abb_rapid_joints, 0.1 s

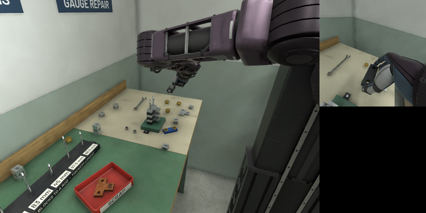R joints 127 111 74 90 -30 -52 -36, -383 -474 1011, 0 -47 -88, -100 -1 0, 38, tips 12 5 105, 13 74 105, 5 37 54, -8 34 49, -18 33 44. Torso joints 817. Base. Camera 413 -270 1344, -84 -28 -47, -32 95 2
MoveAbsJ [126.7,111.2,73.8,89.6,-30.1,-51.6,-35.7], vmax, fine, tool0;
g_MoveTo 38.0;
Set_thumb [12.0,5.1,104.5];
Set_index [12.5,74.3,105.3];
Set_middle [5.3,37.0,53.7];
Set_ring [-7.8,33.6,48.5];
Set_little [-17.7,33.3,43.7];
Set_torso [816.8];
Set_base [0.0,0.0,0.0];

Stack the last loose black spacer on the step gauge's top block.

MoveAbsJ [129.7,101.0,74.1,97.6,-30.6,-48.4,-38.1], vmax, fine, tool0;
g_MoveTo 23.4;
Set_thumb [12.9,20.7,103.5];
Set_index [13.6,59.3,105.0];
Set_middle [5.3,38.0,53.0];
Set_ring [-8.8,34.6,47.8];
Set_little [-17.7,34.2,42.9];
